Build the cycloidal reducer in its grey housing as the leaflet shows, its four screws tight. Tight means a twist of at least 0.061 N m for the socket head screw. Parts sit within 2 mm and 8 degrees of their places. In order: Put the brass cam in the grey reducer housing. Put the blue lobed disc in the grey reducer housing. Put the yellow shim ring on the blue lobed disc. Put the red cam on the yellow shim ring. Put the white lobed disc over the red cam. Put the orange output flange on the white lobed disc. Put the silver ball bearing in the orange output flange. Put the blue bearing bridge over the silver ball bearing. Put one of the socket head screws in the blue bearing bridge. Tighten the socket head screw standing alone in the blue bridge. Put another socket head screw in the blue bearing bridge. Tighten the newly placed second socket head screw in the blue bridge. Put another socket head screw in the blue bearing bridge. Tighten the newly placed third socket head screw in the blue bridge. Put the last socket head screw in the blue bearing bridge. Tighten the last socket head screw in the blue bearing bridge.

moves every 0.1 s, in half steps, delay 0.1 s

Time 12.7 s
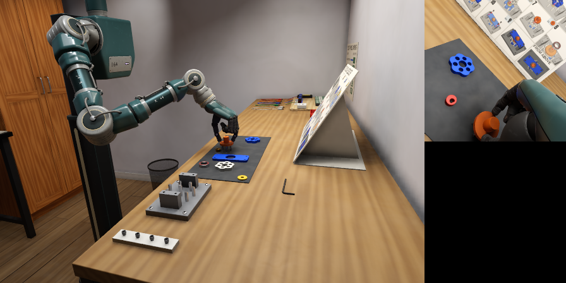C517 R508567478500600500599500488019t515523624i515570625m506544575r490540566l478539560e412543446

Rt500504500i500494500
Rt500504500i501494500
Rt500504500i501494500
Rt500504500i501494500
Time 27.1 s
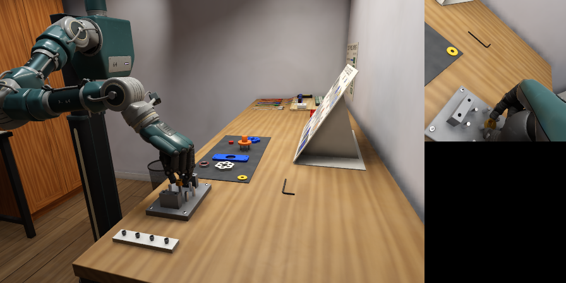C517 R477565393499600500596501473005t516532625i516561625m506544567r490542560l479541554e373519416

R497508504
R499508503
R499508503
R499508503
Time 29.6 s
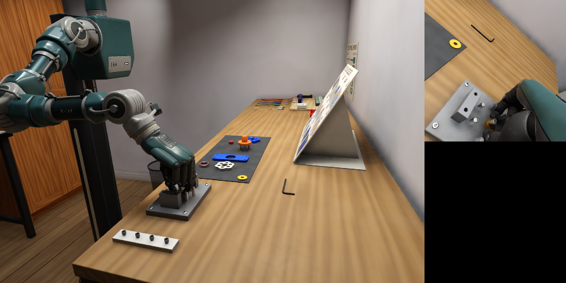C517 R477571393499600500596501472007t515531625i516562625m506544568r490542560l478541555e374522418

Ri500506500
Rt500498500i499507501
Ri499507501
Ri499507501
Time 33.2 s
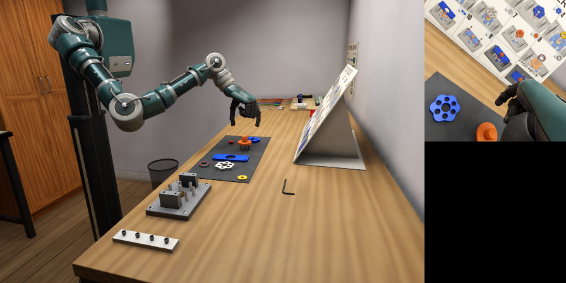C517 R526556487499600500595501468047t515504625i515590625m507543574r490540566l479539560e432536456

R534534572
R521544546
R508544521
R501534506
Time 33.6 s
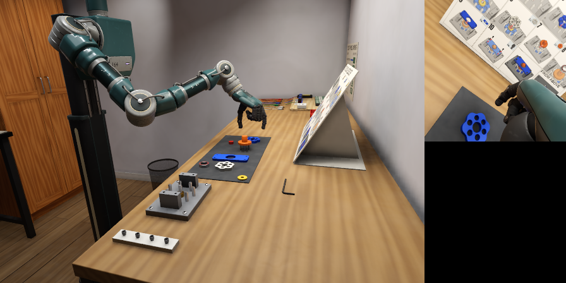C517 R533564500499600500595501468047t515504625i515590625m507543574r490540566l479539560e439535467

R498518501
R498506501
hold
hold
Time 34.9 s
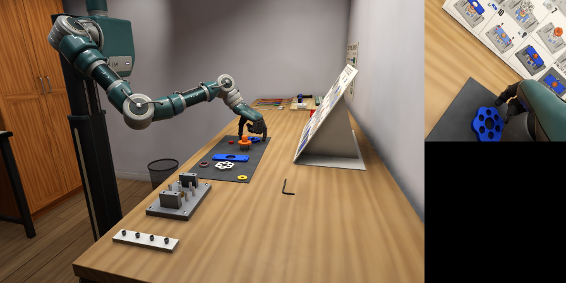C517 R533575499500600500595500468047t515504625i515590625m507543574r490540566l479539560e437538469

R498502501
hold
Ri500500501
Rt500502500i500495501
Rt500504500i500494500
Ri500497500
Rt500504500i500496500
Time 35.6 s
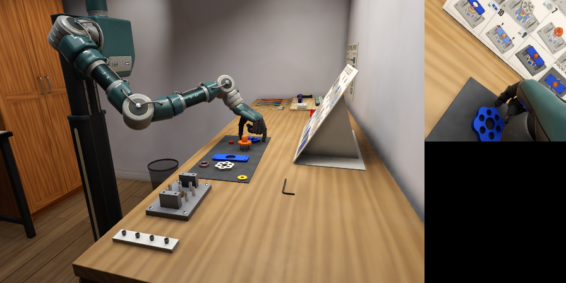C517 R533575499501600500595499468045t515506625i515588626m507543574r490540566l479539560e436539469

Rt500504500i500495500
hold
Rt500503500i500495500
Rt500503500i500495500
Rt500503500i500495500
Rt500503500i500494500
Rt500503500
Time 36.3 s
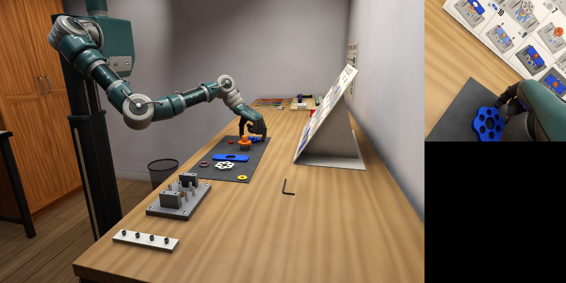C517 R533575499500600500595500468039t515511625i515585625m507543574r490540566l479539560e436539469

Rt500503500i500495500
Rt500503500i500495500
Rt500503500i500495500
Rt500504500i501495500
Ri501495500
Rt500501500i501498500
Rt500506500i501493500m500500499r500500499l500500499
Rt500511499i501487499m500500497r500500497l500500497
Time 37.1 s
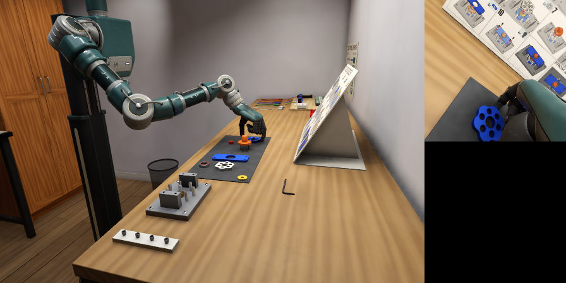C517 R533575499500600500595500468035t515513625i515582625m507543574r490540566l479539560e436538469

Rt501514498i502484499l501500497
Rm500500497r500500497
Rt501514498i501484498m500500497r500500497l501501498
Rm500500497r500500497l500500498
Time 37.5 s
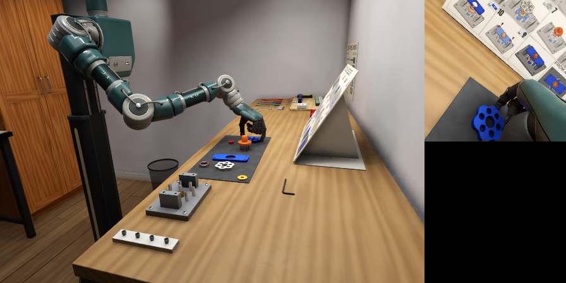C517 R533575499500600500595500468033t515515624i515581625m507544570r490540563l479539557e436538469

Rm500500497r500500497l500500498
Rt501514498m500500497r500500497l500500498
R496500502
R496482502m500500497r500501498l500501498
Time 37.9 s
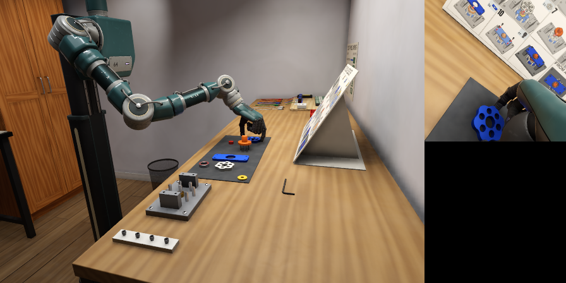C517 R533575499501600500595499468032t515515624i514581625m507544566r490540559l479540554e436539469

R497458499
R495430491
R487420478m500501499r499501499l500501499e510480470
R470432450e491486451
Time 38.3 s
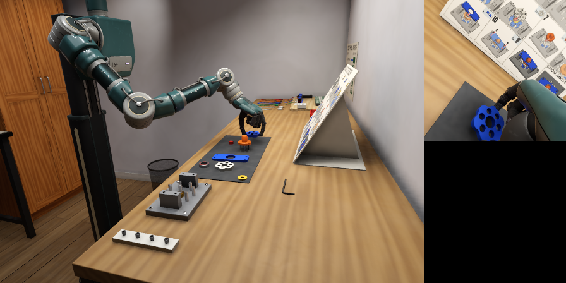C517 R533567498500600500595500468032t515515624i514580625m507544564r490541557l479541552e438537467

R457454423e468498437
R450478409r500501499e452504432
R447492408e445506431
R447498408
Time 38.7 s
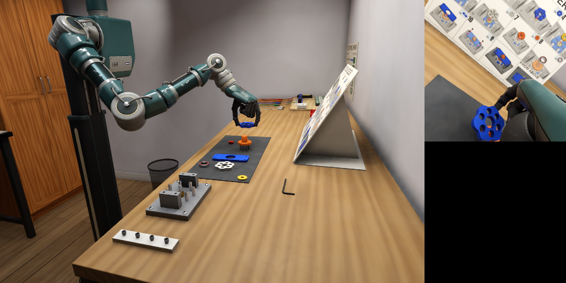C517 R525556483500600500595500468033t515515624i514580625m507545563r490542556l478542551e432536455

R447500408
R449498407
R449498407
R448500405500500500500
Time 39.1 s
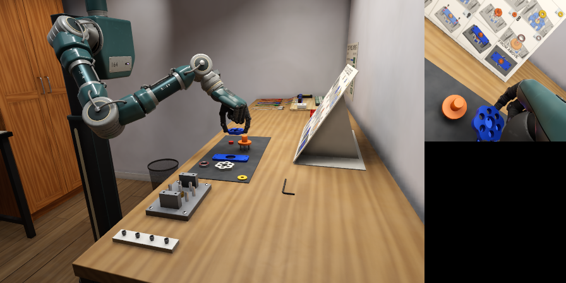C517 R513556462500600500595500468033t515515624i514580625m507545563r490542556l478542551e418536441

R448500405
R449498407
R447498408e428472451
R447500408e427466454
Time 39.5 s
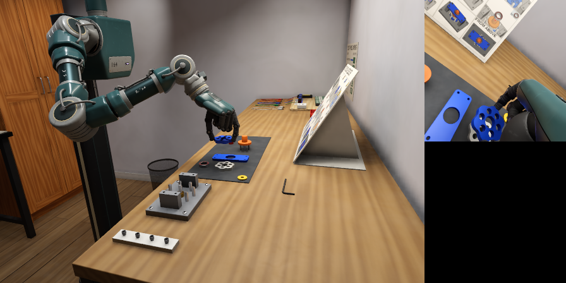C517 R502556441500600500595500468033t515515624i514580625m507545563r490542556l478542551e403534430

R448498405e430466459
R448498405
R447500408
R447500408
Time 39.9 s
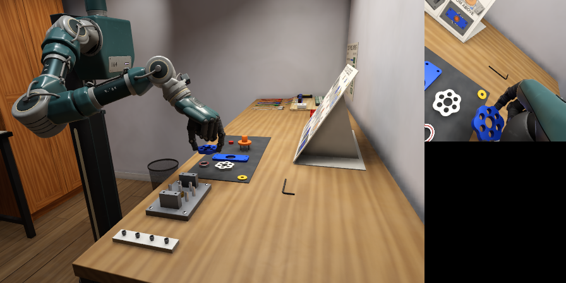C517 R491556420500600500595500468033t515515624i514580625m507545563r490542556l478542551e388526421

R450500409
R453504416
R460512429
R471522452
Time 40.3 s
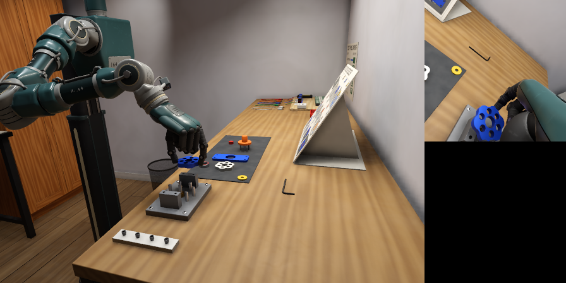C517 R480557400500600500595500468033t515515624i514580625m507545563r490542556l478542551e376519416

R483526475499500498500
R494520492
R497510499t499514498i502484498r500501500
R499504503
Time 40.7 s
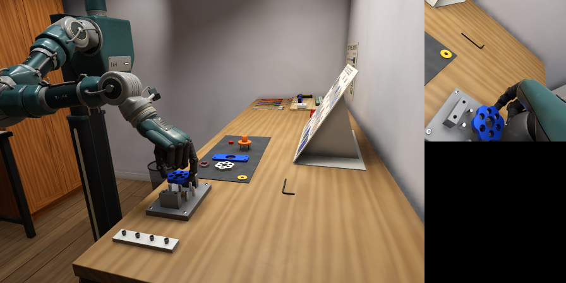C517 R476562393501600500595499468033t515515624i514580625m507545563r490542556l478542551e372518416

R499502503
hold
Rt502515498
hold
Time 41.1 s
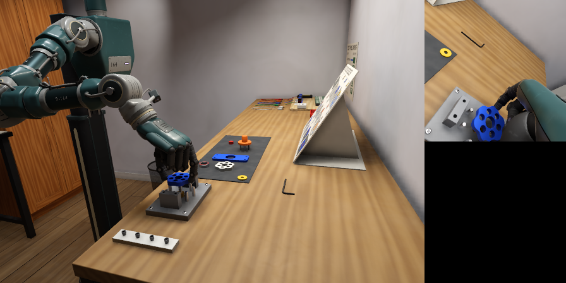C517 R476563392501600500595499468033t514515624i515580625m507545563r490543556l478542551e372518416

hold
R498500505
R498504505502504499500
R497508504
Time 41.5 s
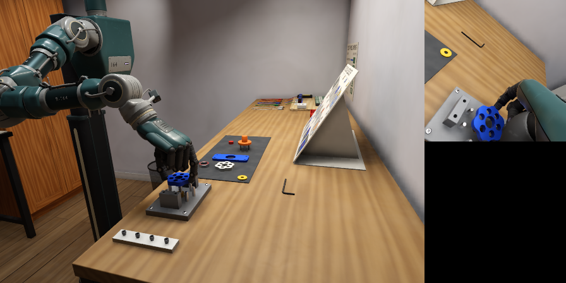C517 R476563393500600500595499468033t515515624i515580625m507545563r490543556l478542551e372518416

R499510503
R499508503
R499508503
R498506501
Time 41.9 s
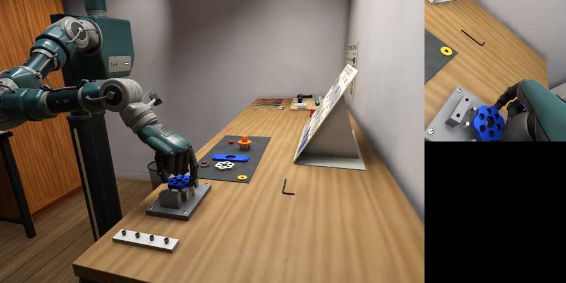C517 R476565393501600501594499466033t515515624i515580625m507545563r490543556l478542551e372519416

R499504503
R499504503
R499506503
R499508503
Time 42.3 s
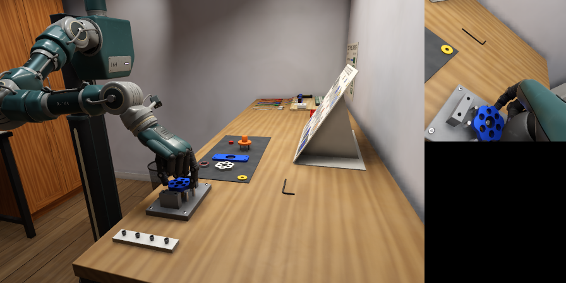C517 R476566393501600500594499466033t515515624i515580625m507545563r490543556l478542551e372520417

R499508503
R499508503
R499498503
hold
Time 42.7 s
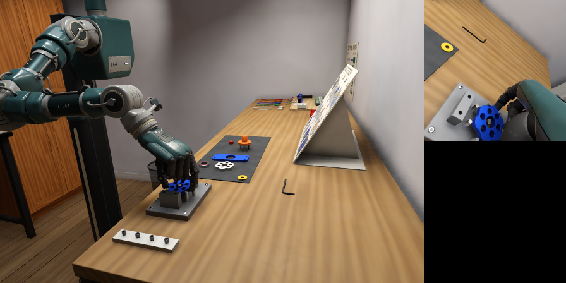C517 R476568393501600500594499466033t514515624i515580625m507545563r490543556l478542551e372520417

hold
hold
hold
hold
R497494504
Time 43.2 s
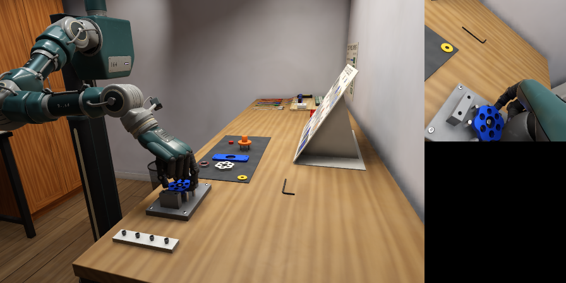C517 R476568393501600500594499466033t515515624i515580625m507545563r490543556l478542551e372520417

R497492504
R499490503
R499488503
R499488503
